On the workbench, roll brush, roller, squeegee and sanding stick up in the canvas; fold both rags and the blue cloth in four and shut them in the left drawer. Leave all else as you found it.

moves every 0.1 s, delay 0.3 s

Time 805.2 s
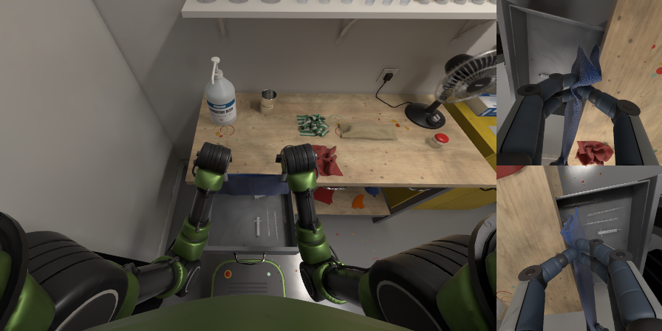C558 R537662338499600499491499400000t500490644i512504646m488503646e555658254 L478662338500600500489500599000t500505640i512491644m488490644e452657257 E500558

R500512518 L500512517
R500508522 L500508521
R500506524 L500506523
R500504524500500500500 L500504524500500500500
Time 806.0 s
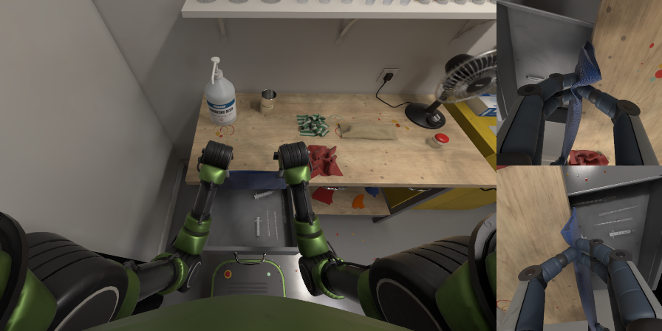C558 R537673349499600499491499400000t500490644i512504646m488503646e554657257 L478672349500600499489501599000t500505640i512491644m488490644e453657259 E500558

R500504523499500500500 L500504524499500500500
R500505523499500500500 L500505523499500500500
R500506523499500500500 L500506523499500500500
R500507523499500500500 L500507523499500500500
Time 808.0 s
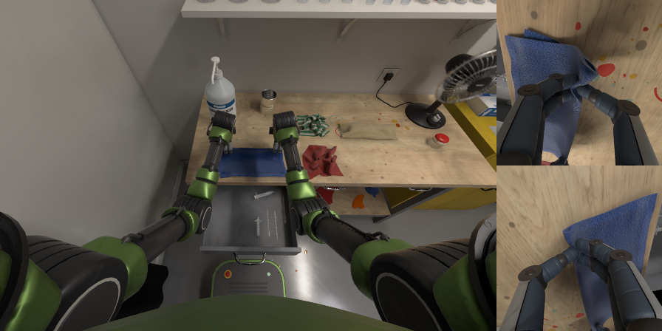C558 R536688390499599489492489401000t500490644i512504646m488503646e549644293 L478687390500599490489510599000t500505640i512491644m488490644e459643294 E500558

R500507522 L499506523
R500505523 L499505523
R500504523502500500500 L500505523502500500500
R500503521503500500500 L500503520
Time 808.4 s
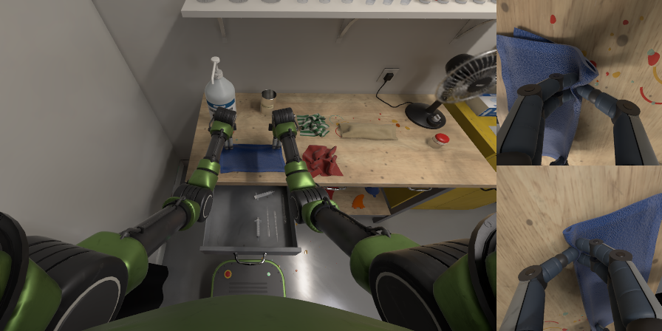C558 R536691398499599489491489401000t500490644i512504646m488503646e549640300 L478690398500599489489510599000t500505640i512491644m488490644e460638301 E500558

R500502517 L500502517503500500500
R500501513502500500500 L500501513
R500500509502500500500 L500500510
R500500505 L500500505502500500500
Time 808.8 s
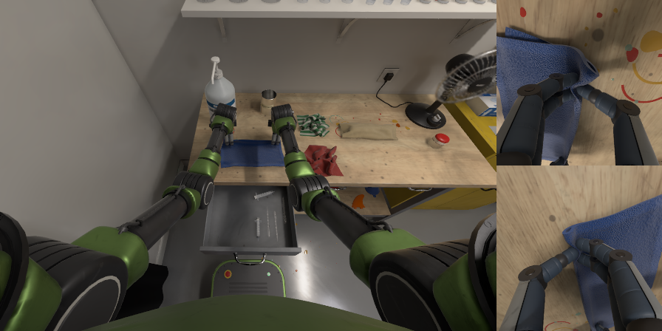C558 R536693406499600491492491401000t500490644i512504646m488503646e548634307 L478692406500600491489509599000t500505640i512491644m488490644e461632308 E500558

hold
R500499500501500500500
hold
R500499498
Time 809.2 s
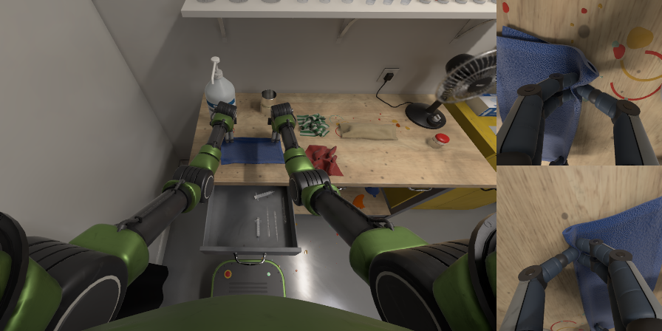C558 R536693409499600492492492401000t500490644i512504646m488503646e548631310 L478693410500600493489507599000t500505640i512491644m488490644e462628311 E500558

hold
hold
Rt500529482i500476486m500477487
Rt500519489i500487492m500487492 L499498499t500489494i500510495m500511495
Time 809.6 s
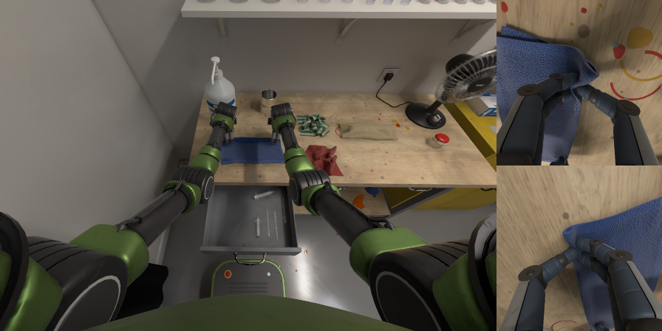C558 R536693410499600493492493401000t500490644i512504646m488503646e548631310 L478693410500600493489507599000t500505640i512491644m488490644e462628311 E500558

R500498499t500498498i500508499m500508499 Lt500508502i500494500m500495500
Rt500483502i500522501m500523501 Lt500522505i500483502m500483502
Rt500479502i500525501m500525501 Lt500525505i500481502m500481502
Rt500482502i500520501
R500499499t500493500i500508500m500508500 Lt500507501i500494501m500494501
Rm500502500
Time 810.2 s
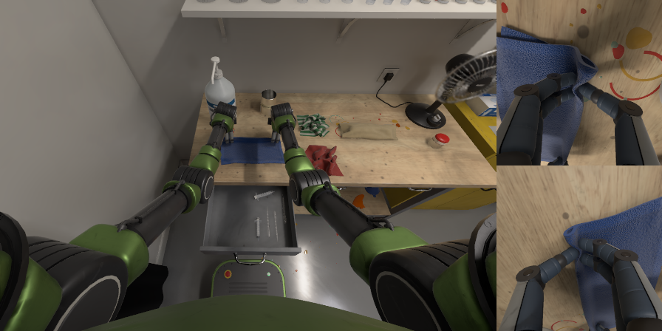C558 R536693410499600493492493401007t500487643i512511646m488511645e548631310 L478693410500600493489507599011t500513642i512485645m488485645e462628311 E500558

Ri500499500
L500498499t500499500
R500498499
hold
R500497499 L500498499
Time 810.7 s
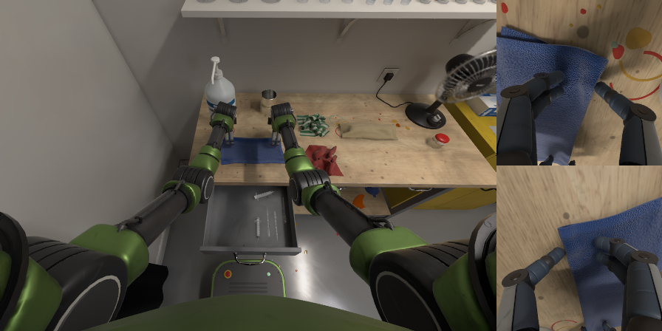C558 R536693410499600493492493401041t500470645i512529647m488529646e548631310 L478693410500600493489507599041t500530645i512472647m488472647e462628311 E500558

hold
R500498499 L500497499
R500498500
L500497500
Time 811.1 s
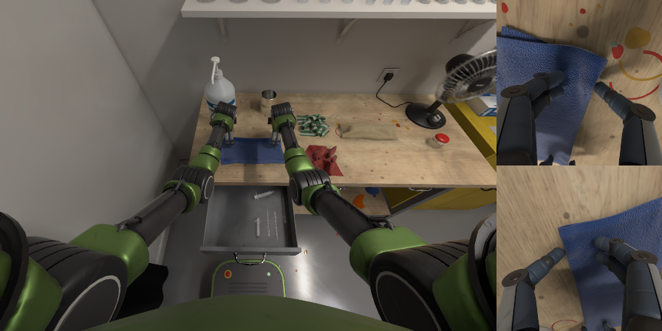C558 R537693410499600493492493401040t500470645i512528647m488529646e548630310 L478692410500600493489507599040t500529645i512472647m488472647e462628311 E500558

R500497499
hold
R500498499
L499498498
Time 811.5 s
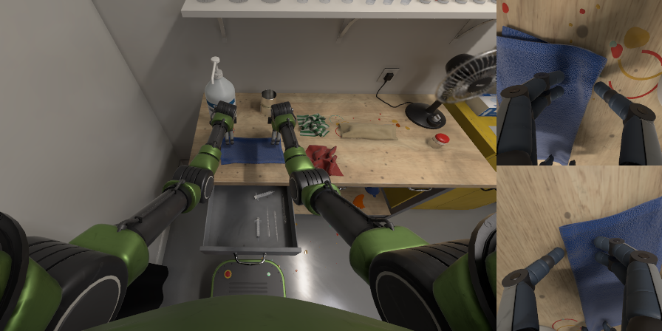C558 R537692410499600493492493401040t500470645i512528647m488529646e548630310 L478692410500600493489507599040t500529645i512472647m488472647e462628311 E500558

hold
hold
L500499499
hold
hold
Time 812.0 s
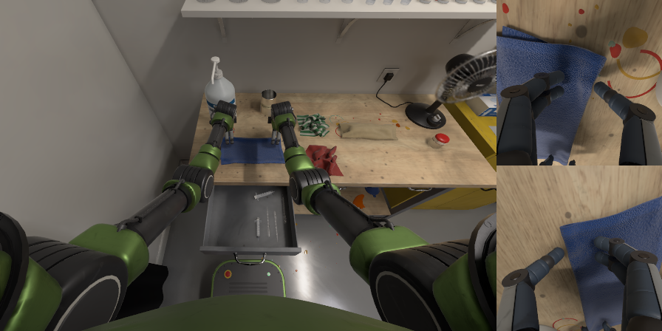C558 R537692410499600493492493401040t500470645i512528647m488529646e548630311 L477692410500600493489507599040t500529645i512472647m488472647e462628312 E500558

R500493498 L500493498
R500487498 L500486498
R500479498 L499477497
R501475498500501500500 L499472496501499500500
R503475494502504500500 L496471490502499500500
R505479490503507499500 L493473483503498500500
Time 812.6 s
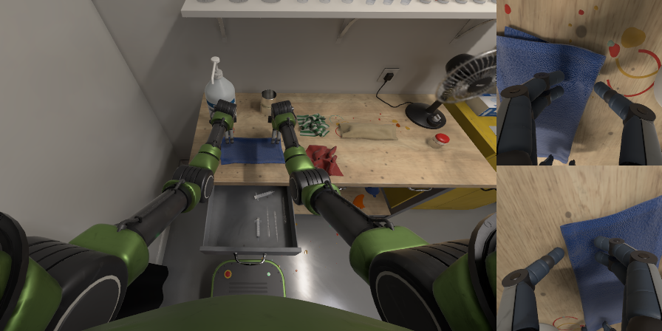C558 R537690410499600493492493401040t500470645i512528647m488529646e548630310 L478690410500600493489506599040t500529645i512472647m488472647e462628311 E500558

R508483485503509499500 L489478477504498500500
R510486483503509499500 L487481473504498500500
R511488481503509500500 L486484472503498500500
R512491480503510500500 L486485472502498500500
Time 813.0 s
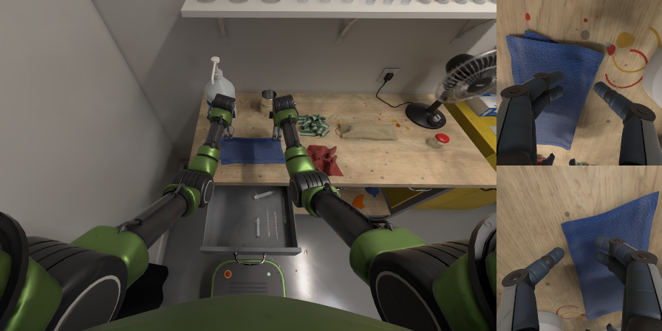C558 R537683409499600495488495401040t500470645i512528647m488529646e548632308 L476681408500600496488504599040t500529645i512472647m488472647e461632308 E500558

R512492482502510500500 L486486472501497500500
R511493483501510499500 L485487472500496500500
R511494484500510499500 L485488472499496500500
R510495484500511500500 L485489472499496500500
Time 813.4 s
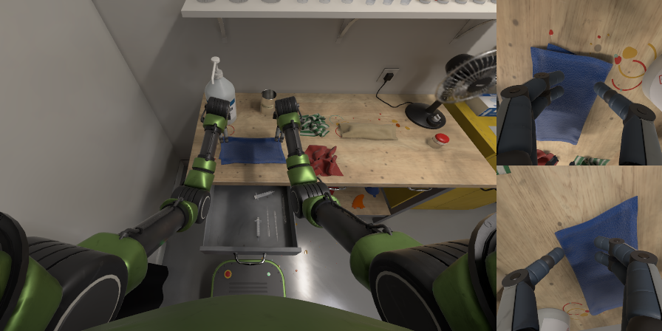C558 R541678403499600499476499403040t500470645i512528647m488529646e549638302 L472674399500600500486500599040t500529645i512472647m488472647e458640299 E500558

R510495485500511500500 L485490472499496500500
R510496486500510500500 L485491472
R509497487500509500500 L486493474500497501500
R508498489500508500500 L487495477500497501500
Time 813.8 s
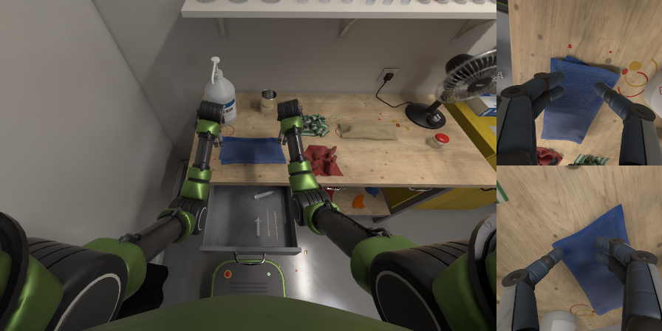C558 R545676398500600500464500407040t500470645i512528647m488529646e550641298 L467670390500600500481500598040t500529645i512472647m488472647e456645292 E500558

R506498492500506500500 L490496482
R505499493499504500500 L492497486
L496499491499499500500
hold
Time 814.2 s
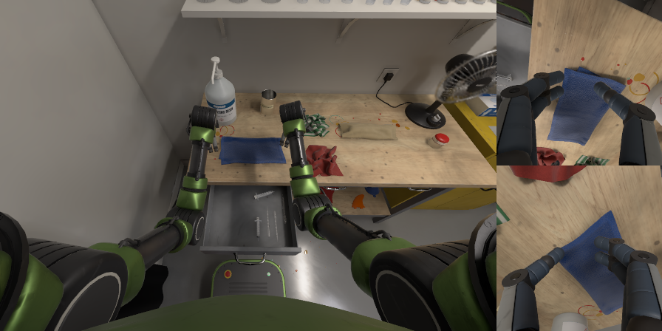C558 R548675394499600501454500411040t500470645i512528647m488529646e551643295 L462668381500600500477499597040t500529645i512472647m488472647e454648286 E500558

hold
L500499499
hold
hold
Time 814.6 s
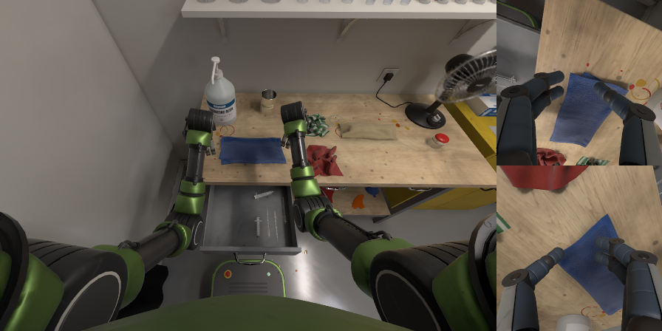C558 R550675392499600500450499413040t500470645i512528647m488529646e551644294 L460667377500600500476500597040t500529645i512472647m488472647e453650283 E500558

Rt500489502i500511502m500511502
Rt500464501i500536501m500533501
Rt500443491i500553493m500554493
Rt500441480i500560480m500559482
Rt500461481i500542481m500543481
Rt500481487i500523486m500523486
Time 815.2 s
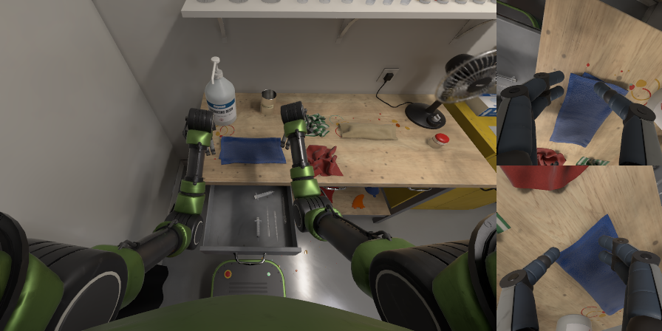C558 R550675392499600500450499413066t500457648i512541649m488541648e551644294 L460667377500600500476500597040t500529645i512472647m488472647e453649283 E500558

hold
hold
R495500499500504500500 L499497497
R490500500500507500500 L498495495
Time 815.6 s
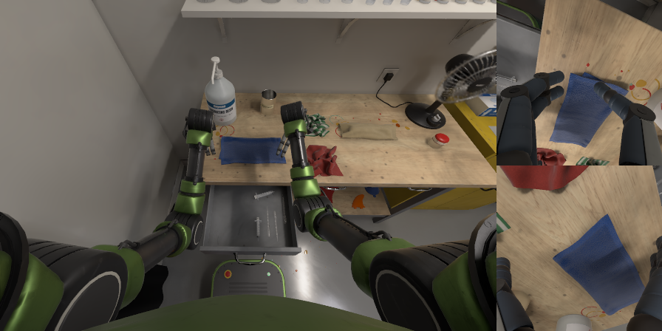C558 R550675392499600500451499413126t500400629i512600631m488600631e551644294 L460667377500600500476500597040t500529645i512472647m488472647e453649283 E500558

R483501501500511500500 L497491493501501500500
R478501502500514499500 L496489491
R475501502500516499500 L496488490500501500500
R474501502500517500500 L497489489500501500500
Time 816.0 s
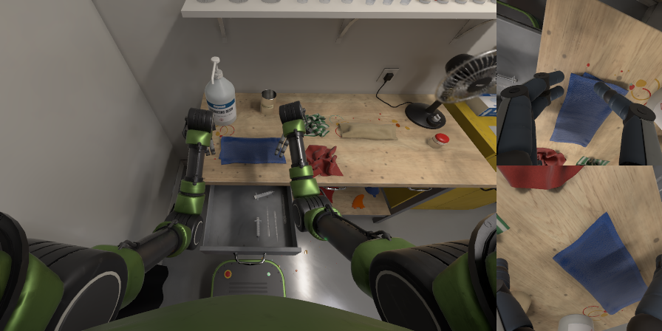C558 R548675392499600500447499415126t500399628i512602629m488602629e550643295 L459667377500600500476500597040t500529645i512472647m488472647e453650283 E500558

R475502502500517500500 L497489488
R475501502501517500500 L497489488500501500500
R475501501500517500500 L498489488
R475501501500517500500 L498489488500501500500
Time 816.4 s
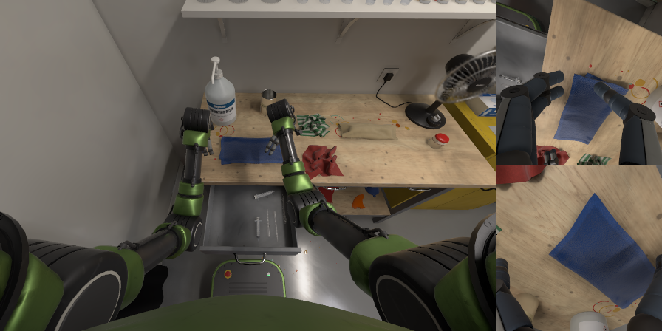C558 R540676393500600499433499426126t500399628i512602629m488602629e546641298 L458663374500600500477500597040t500529645i512472647m488472647e453650282 E500558

R475501501500517500500 L499490488500501500500
R475501501500517500500 L499491487500501500500
R476501501500517500500 L500491487
R476501501500517500500 L500491486501501500500
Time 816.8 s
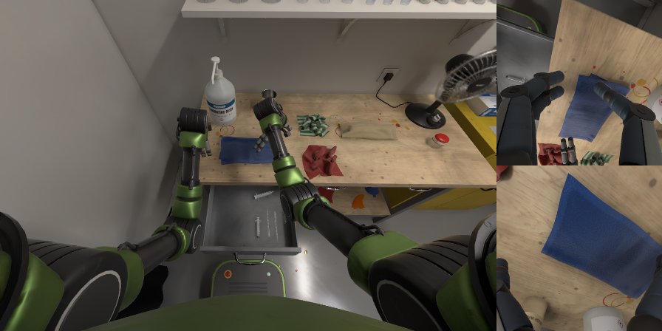C558 R531677394500600500419500442126t500399628i512602629m488602629e541637302 L458659370500600500478500598040t500529645i512472647m488472647e452651281 E500558

R476501501500516500500 L500491486
R476501501500516500500 L500492486502500500500
R476501501500517501500 L501493485502500501500
R476501501500517501500 L501493485502500501500
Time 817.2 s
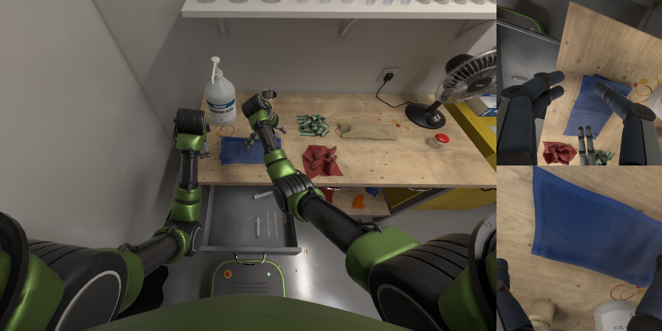C558 R524678395500600500409500458126t500399628i512602629m488602629e535631307 L457657366500600501479499598040t500529645i512472647m488472647e452652279 E500558

R478501500500515501500 L501494486502500501500
R482500499500513500500 L501494488
R486500499500510500500 L501496490501500500500
R490499499500507500500 L501497492
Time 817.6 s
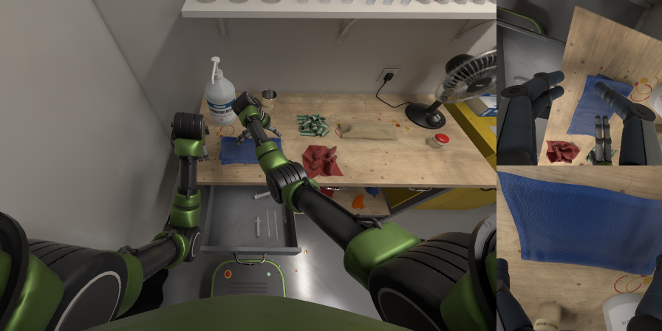C558 R514679396499600500402499480126t500399628i512602629m488602629e530623312 L457654361499600503479497598040t500529645i512472647m488472647e452653275 E500558

R495500499500504500500
R498499499
hold
hold
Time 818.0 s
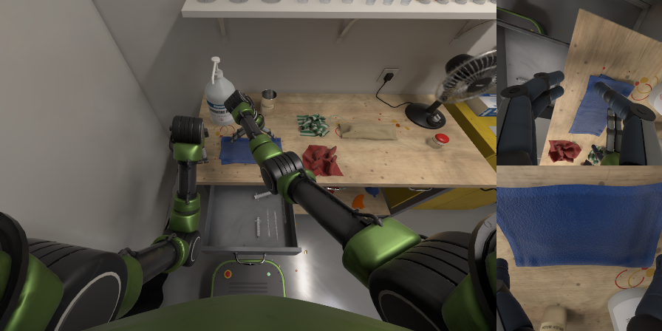C558 R508679396499600500400499493126t500399628i512602629m488602629e526617316 L457652358499600505479495598040t500529645i512472647m488472647e452654273 E500558

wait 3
R501504499e500502502 L500504499e500505501
R501512499e500510502 L500512499e500513501
R501522498e500518502 L501522498e500521499
R501528499e500521502 L501528499e500525498
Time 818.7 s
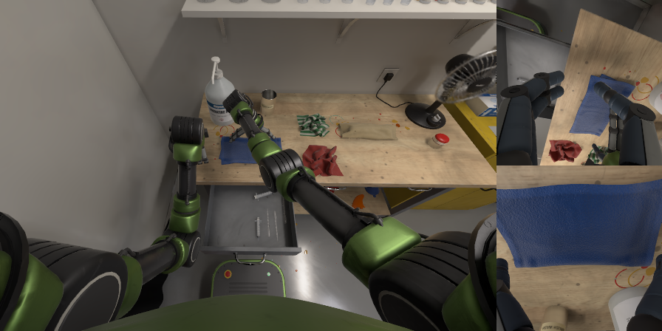C558 R507679396499600500400499494126t500399628i512602629m488602629e525616316 L457652357499600505479495598040t500529645i512472647m488472647e452654272 E500558

R501530499e500522503 L501530499e500526497
R501527499e500522503 L500527499e500526499
R501520498e500524501 L500521499e500525503
Re500517501 Le501517505
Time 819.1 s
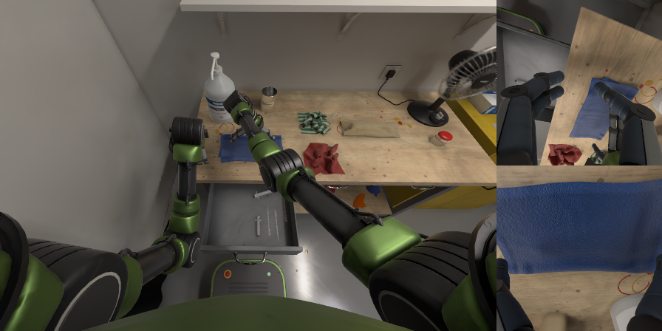C558 R507680396499600500400499494126t500399628i512602629m488602629e525616316 L457653357499600505479495598040t500529645i512472647m488472647e452654272 E500558

hold
L501499499
hold
hold
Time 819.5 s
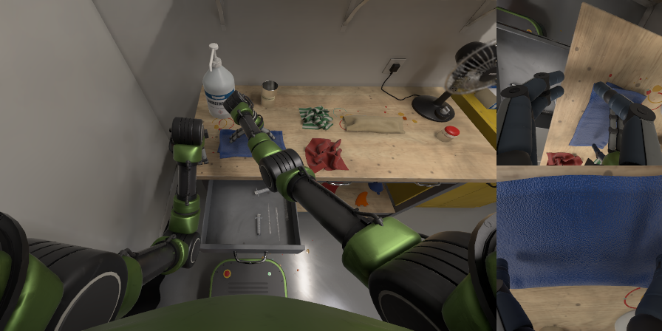C558 R507680396499600500400499494126t500399628i512602629m488602629e526616316 L457653357499600505479495598040t500529645i512472647m488472647e452654272 E500558

R501503499
R501507499500501501500
R501509499
R501508499
R501507498
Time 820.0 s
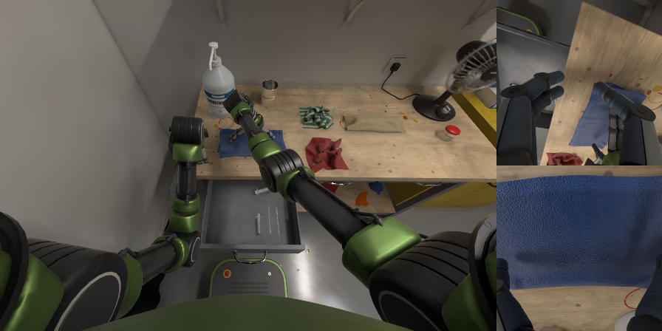C558 R507679396499600500400499494126t500399628i512602629m488602629e525616316 L457652357499600505479495598040t500529645i512472647m488472647e452654273 E500558

R501506498
R501505498
R501503499
R501502499t500497498
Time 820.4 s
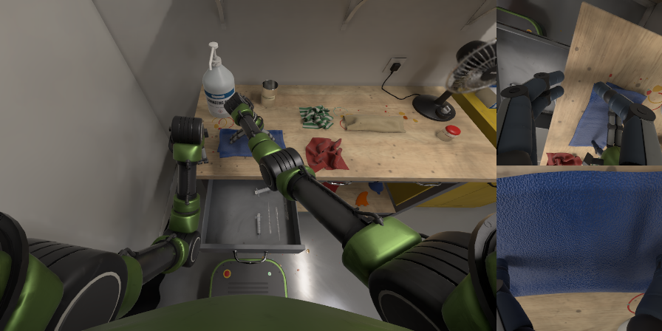C558 R507683396499600500400499495126t500399628i512602629m488602629e525615317 L457652357499600505479495598040t500529645i512472647m488472647e452654272 E500558

hold
Rt500498498
hold
hold
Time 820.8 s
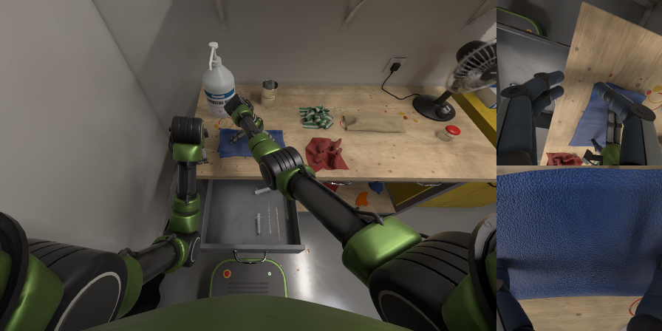C558 R507684396499600500400499495126t500398628i512602629m488602629e525614317 L457652357499600505479495598040t500529645i512472647m488472647e452654273 E500558

hold
hold
R501500498
Rt500498498
hold
R501499498
Rt500497498
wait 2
R501500498500498500500
R501501498500496500500t500501500
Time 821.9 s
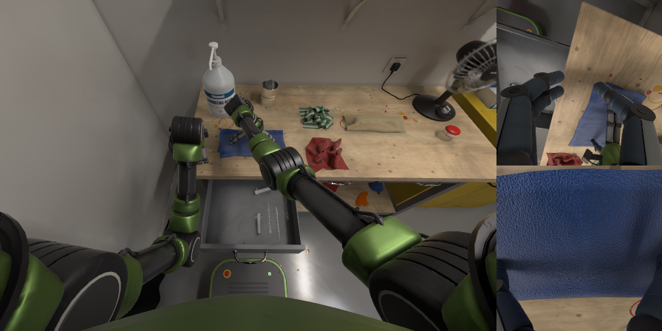C558 R508684396499600500400499495126t500396626i512603628m488603628e525614317 L457652357499600505479495598040t500529645i512472647m488472647e452654273 E500558

R501500498500493500500
R501499499501490500500t500502501
R500500499501488500500m500499500
R500501499500487500500
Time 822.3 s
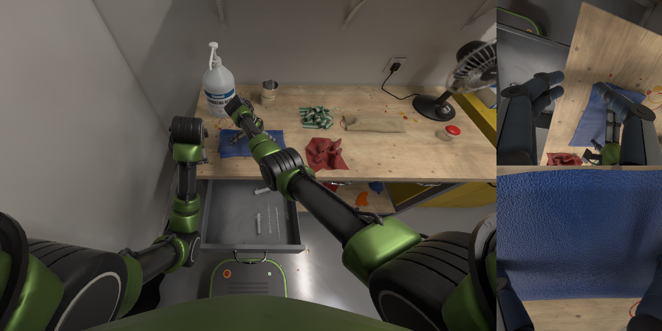C558 R508685396499600500400499493126t500395625i512603628m488603628e526615317 L457652357499600505479495598040t500529645i512472647m488472647e452654272 E500558

R499500500500487500500t500498498
R500500500500487500500m500501499
R499501500500487501500t500497497
R499500500500487501500m500502498
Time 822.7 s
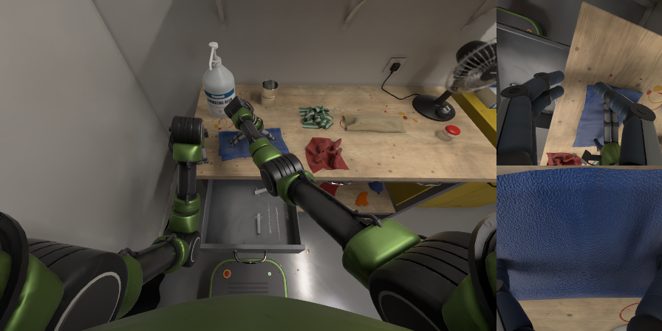C558 R508685397499600500402499481126t500399628i512603628m488601629e526619314 L457652357499600505479495598040t500529645i512472647m488472647e452654273 E500558

R499501499500487500500m500502498
R499500499500487500500t500496496m500503498
R499500500500487500500
R499500500500487501500
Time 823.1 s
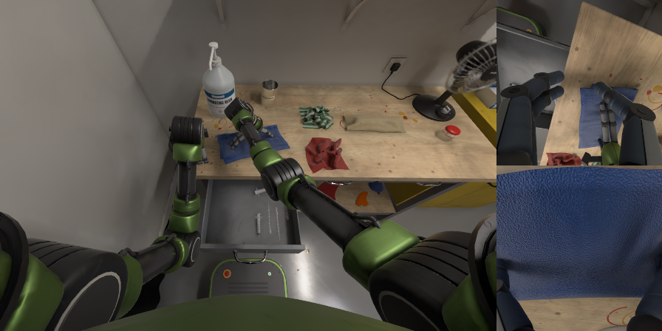C558 R507685397499600500406499466126t500399628i512603628m488601629e527622312 L457652357499600505479495598040t500529645i512472647m488472647e452654273 E500558

R500501499500487501500m500499500
R500500499500487501500t500495495m500499501
R500500499500487500500
R500500499500487500500t500495495
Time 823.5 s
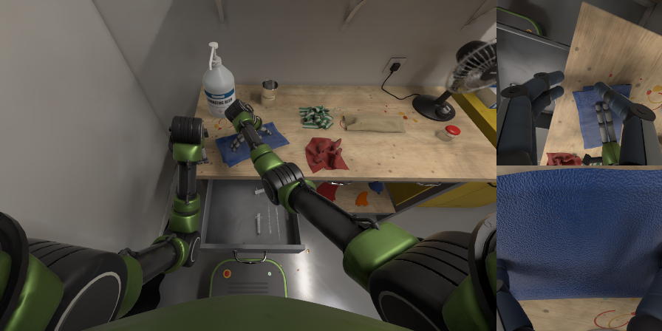C558 R507685397499600500412499452126t500398628i512603628m488604627e528624310 L457652357499600505479495598040t500529645i512472647m488472647e452654273 E500558

R499500500500487500500t500495495
R499500500500487501500m500499501
R500500499500487501500t500495495
R500500499500487501500
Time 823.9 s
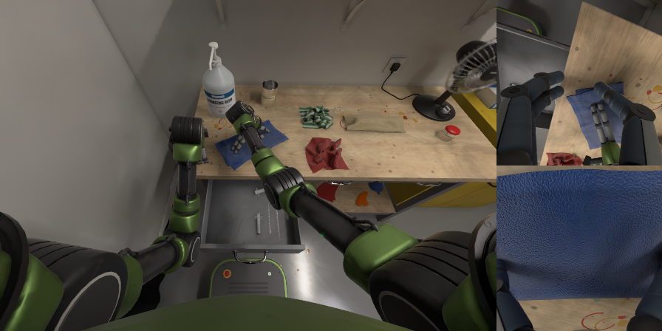C558 R507685397500600499421499439126t500398627i512603628m488603628e529627308 L457652357499600505479495598040t500529645i512472647m488472647e452654273 E500558

R500500499501487500500i500499500m500498500
R500500499500488500500i500499501
R500500499500488500500m500499500
R500500500500487500500m500502498
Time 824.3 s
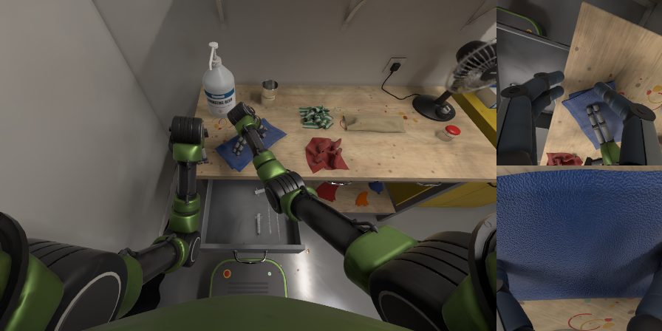C558 R506685397499600499430499429126t500397627i512603628m488603628e530630306 L457652357499600505479495598040t500529645i512472647m488472647e452654273 E500558

R500500500501487500500m500504497
R500500499501487500500
R500500499500487500500m500504497
R500500499500487500500i500499500
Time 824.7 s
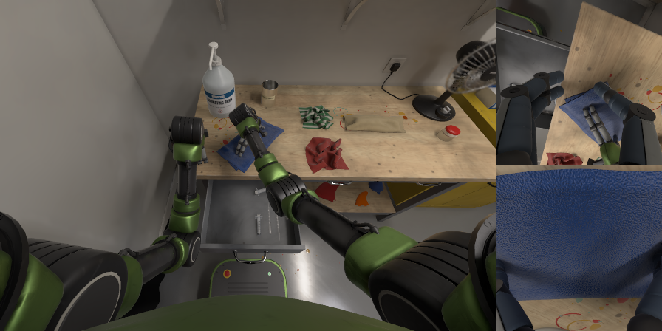C558 R506685398499600499443499418126t500397626i512602629m488599631e531632304 L457652357499600505479495598040t500529645i512472647m488472647e452654273 E500558

R500500499500487500500m500502498
R499500499501488500500t500496496
R499500498500488500500i500501499
R500500498500487500500i500502498
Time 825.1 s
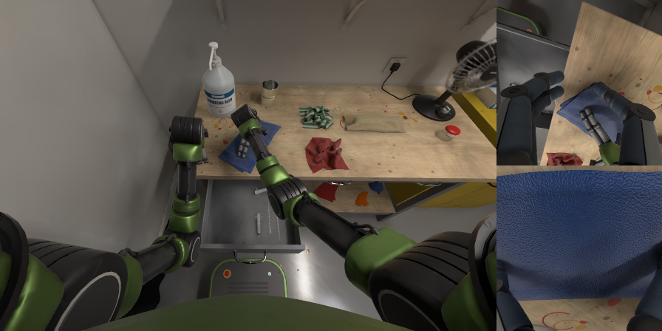C558 R506685398499600499456499410126t500397626i512602629m488603628e532634303 L457652357499600505479495598040t500529645i512472647m488472647e452654273 E500558

R500500498500487500500t500497497i500503498
R500500499501487500500
R500500499501487501500t500498498i500503498
R500499498501487501500i500501499
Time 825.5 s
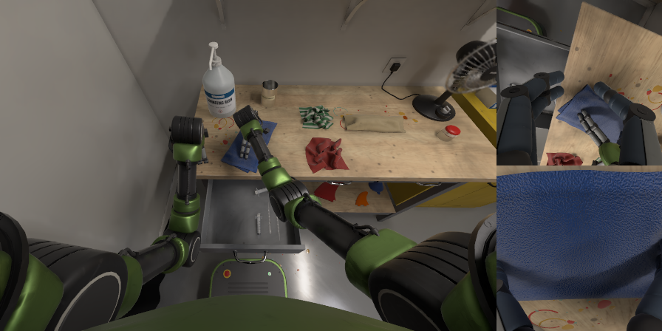C558 R505685397500600499470499405126t500396626i512600630m488602629e534635302 L457652357499600505479495598040t500529645i512472647m488472647e452654273 E500558

R500499498500488500500t500499499m500503498
R500500498500488500500t500500499
R500499498500487500500
R499499498501487500500t500499499i500499500m500499501
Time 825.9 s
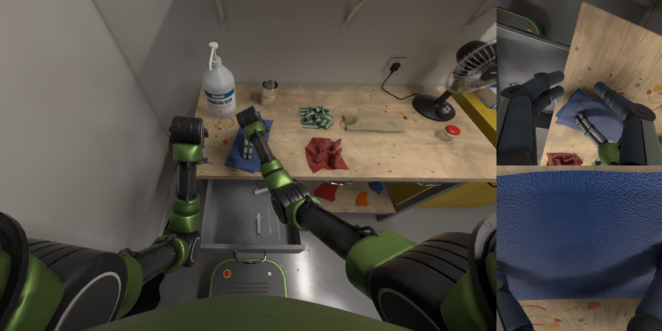C558 R505685397499600499485499401126t500395625i512604627m488602629e535637300 L457652357499600505479495598040t500529645i512472647m488472647e452654273 E500558

R499500497500489500500t500497497m500498502
R499501498500490500500
R500500499500492500500i500502498m500498501
R500500499500494500500t500497497i500503497
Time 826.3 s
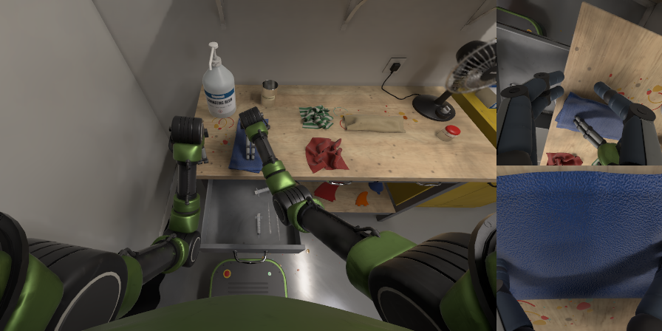C558 R505685397500600500500500400126t500398628i512602629m488605627e536638299 L457652357499600505479495598040t500529645i512472647m488472647e452654273 E500558

R501500498i500504497
hold
Rt500496497i500504497
Rt500496496
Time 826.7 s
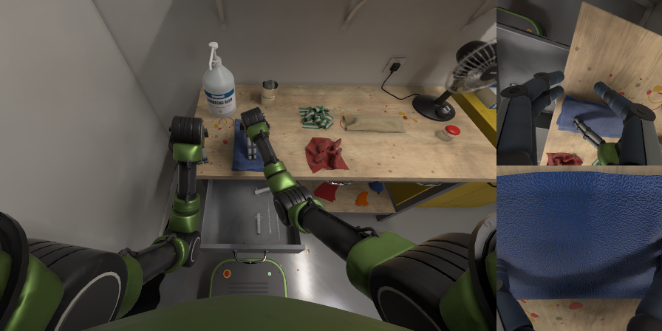C558 R504685397500600499511499401126t500398628i512600630m488602629e537638299 L457652358499600505479495598040t500529645i512472647m488472647e452654273 E500558

hold
Rt500501501i500499501m500501499
Rt500501500i500498501
hold
Rt500501501i500499501
Rt500498498
